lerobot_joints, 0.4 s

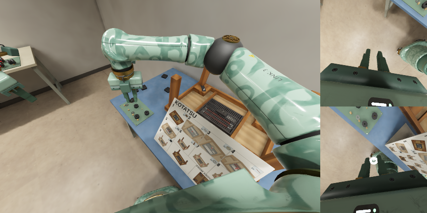R joints 102 8 -90 81 130 -111 119, 493 15 309, -1 0 -100, -17 -99 0, 21. L joints 102 59 -82 90 120 -113 24, 556 382 358, 21 5 -98, -67 -72 -18, 21. Torso joints 310. Base. Head -15 50. Camera 152 -20 641, 62 -17 -77, -26 -97 0
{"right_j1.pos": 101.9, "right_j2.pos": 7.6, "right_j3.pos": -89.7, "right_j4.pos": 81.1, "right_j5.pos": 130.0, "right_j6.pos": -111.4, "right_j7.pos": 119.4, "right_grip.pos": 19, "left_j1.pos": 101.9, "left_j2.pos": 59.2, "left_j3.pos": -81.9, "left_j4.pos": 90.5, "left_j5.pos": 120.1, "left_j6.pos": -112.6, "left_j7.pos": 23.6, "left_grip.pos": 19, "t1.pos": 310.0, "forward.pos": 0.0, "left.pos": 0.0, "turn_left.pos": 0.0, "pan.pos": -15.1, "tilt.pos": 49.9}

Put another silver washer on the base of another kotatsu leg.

{"right_j1.pos": 102.5, "right_j2.pos": 10.6, "right_j3.pos": -90.1, "right_j4.pos": 84.4, "right_j5.pos": 130.6, "right_j6.pos": -111.1, "right_j7.pos": 121.1, "right_grip.pos": 0, "left_j1.pos": 101.9, "left_j2.pos": 59.2, "left_j3.pos": -81.9, "left_j4.pos": 90.5, "left_j5.pos": 120.2, "left_j6.pos": -112.7, "left_j7.pos": 23.7, "left_grip.pos": 19, "t1.pos": 310.0, "forward.pos": 0.0, "left.pos": 0.0, "turn_left.pos": 0.0, "pan.pos": -15.1, "tilt.pos": 49.9}
